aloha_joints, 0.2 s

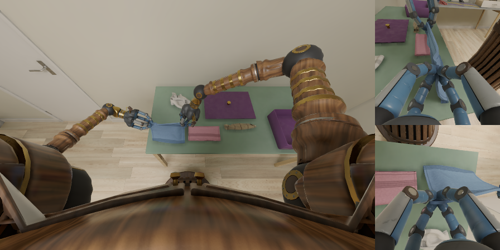R joints 25 88 -126 104 100 -40 20, 525 22 997, -21 33 -92, 68 72 10, 5, tips 0 -13 176, 11 -3 174, -2 11 175, -12 2 175. L joints 75 57 -110 78 130 -80 29, 525 267 993, -20 -91 -36, -69 -13 71, 3, tips 0 11 176, 13 0 177, 5 -11 176, -11 2 176. Torso joints 561. Base. Head 0 62. Camera 102 3 1786, 46 0 -89, 0 -100 0
[1.316, 0.988, -1.918, 1.359, 2.266, -1.388, 0.501, 0.01, 0.000, 0.011, 0.176, 0.013, 0.000, 0.177, 0.005, -0.011, 0.176, -0.011, 0.002, 0.176, 0.444, 1.536, -2.200, 1.813, 1.754, -0.692, 0.340, 0.02, 0.000, -0.013, 0.176, 0.011, -0.003, 0.174, -0.002, 0.011, 0.175, -0.012, 0.002, 0.175, 0.561, 0.000, 0.000, 0.000, 0.000, 1.083]

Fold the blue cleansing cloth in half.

[1.280, 0.979, -1.902, 1.308, 2.267, -1.396, 0.485, 0.00, 0.000, -0.001, 0.167, -0.011, 0.000, 0.161, 0.000, 0.011, 0.161, 0.011, 0.000, 0.161, 0.435, 1.522, -2.202, 1.771, 1.778, -0.696, 0.303, 0.00, 0.000, -0.001, 0.167, -0.008, 0.000, 0.161, 0.000, -0.010, 0.161, 0.010, 0.000, 0.161, 0.561, 0.000, 0.000, 0.000, 0.002, 1.083]
